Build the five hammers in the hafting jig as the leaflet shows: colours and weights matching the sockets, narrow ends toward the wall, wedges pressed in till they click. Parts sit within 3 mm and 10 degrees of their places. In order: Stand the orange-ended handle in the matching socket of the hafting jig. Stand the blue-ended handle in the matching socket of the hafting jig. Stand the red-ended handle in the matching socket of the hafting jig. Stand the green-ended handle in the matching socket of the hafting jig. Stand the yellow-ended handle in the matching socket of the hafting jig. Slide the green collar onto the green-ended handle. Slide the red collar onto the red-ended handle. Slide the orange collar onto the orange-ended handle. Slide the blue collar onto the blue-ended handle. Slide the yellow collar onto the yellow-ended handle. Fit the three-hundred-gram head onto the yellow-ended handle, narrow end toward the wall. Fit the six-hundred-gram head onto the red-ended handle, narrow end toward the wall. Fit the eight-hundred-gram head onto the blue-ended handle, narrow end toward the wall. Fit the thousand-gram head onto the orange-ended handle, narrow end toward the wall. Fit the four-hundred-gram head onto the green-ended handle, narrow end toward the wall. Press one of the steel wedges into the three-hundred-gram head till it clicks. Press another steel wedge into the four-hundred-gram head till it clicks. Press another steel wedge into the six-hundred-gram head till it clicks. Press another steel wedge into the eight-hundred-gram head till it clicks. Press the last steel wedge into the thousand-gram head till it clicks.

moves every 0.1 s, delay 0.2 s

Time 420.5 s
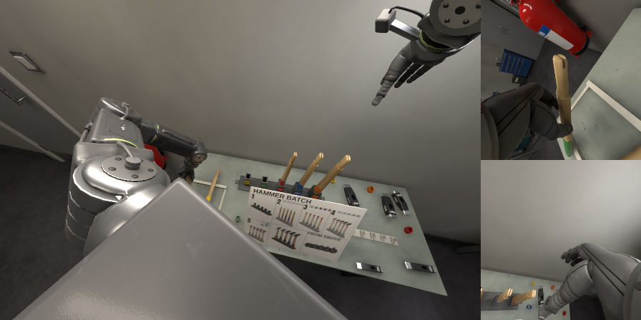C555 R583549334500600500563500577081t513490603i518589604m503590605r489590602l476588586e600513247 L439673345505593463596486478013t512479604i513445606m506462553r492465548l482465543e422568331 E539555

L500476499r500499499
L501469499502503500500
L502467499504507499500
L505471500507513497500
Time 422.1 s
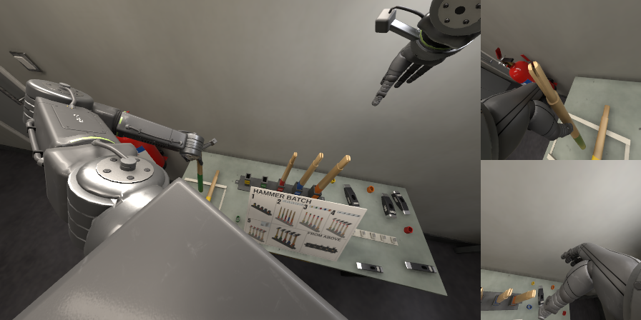C555 R583549334500600500563500577081t513490603i518589604m503590605r489590602l476588586e600513247 L459642352517598495563485424012t513479604i513446605m506462553r491464547l482464542e408551322 E539555

L548472507508519488500
L551473505507520489500
L555474504506520489500
L558477501504521490500
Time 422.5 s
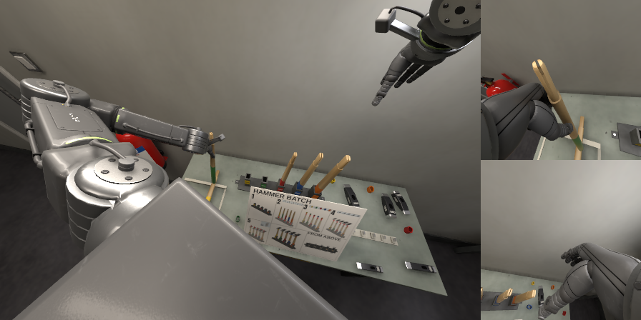C555 R583549335500600500563500577081t513490603i518589604m503590605r489590602l476588586e600513247 L475633356529596500542487410012t513479604i513446605m506462553r491464547l482464542e408550322 E539555

L562480499503521491500
L564484496502522493500
L566488494502522494500e532514525
L566494490501523495500
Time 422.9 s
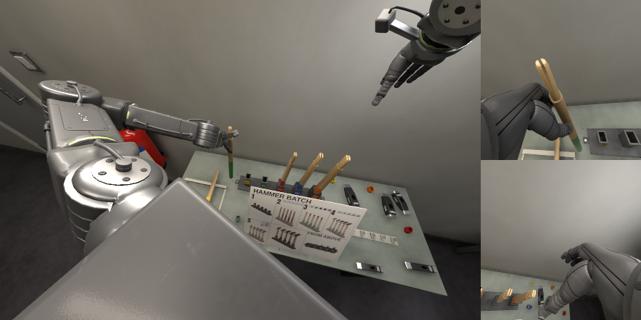C555 R583549335500600500563500577081t513490603i518589604m503590605r489590602l476588586e600513247 L495625356538592496518488402012t513479604i513446605m506462553r491464547l482464542e412553326 E539555

L566500488501523496500
L563507487502523497500
L558512487502521497500
L546514489502517496500
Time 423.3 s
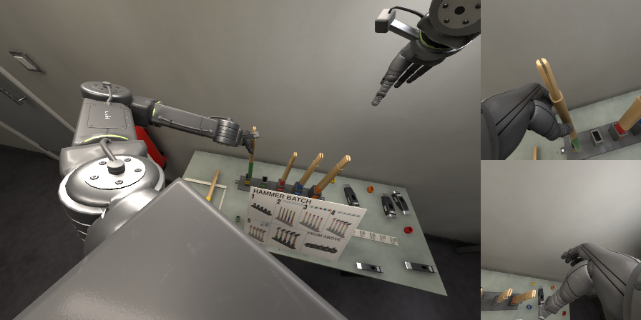C555 R583549334500600500563500577081t513490603i518589604m503590605r489590602l476588586e600513247 L515624353541590487494489401012t513479604i513446605m506462553r491464547l482464542e423558334 E539555

L533513491501512496500
L518509494501507497500
hold
hold
